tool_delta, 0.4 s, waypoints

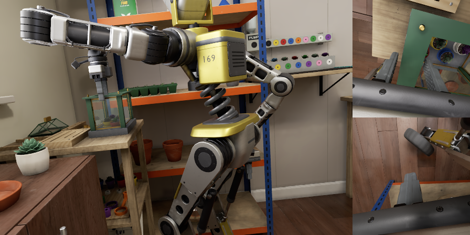R 302 505 1084, 0 99 -14, -98 -3 -20, 0. L -291 46 934, 0 100 1, -2 -1 100, 49. Base. Camera 1033, -2 17 99, 99 10 0

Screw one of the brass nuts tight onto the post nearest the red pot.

R500500500500500500501 L509513459500500489500 B500500500
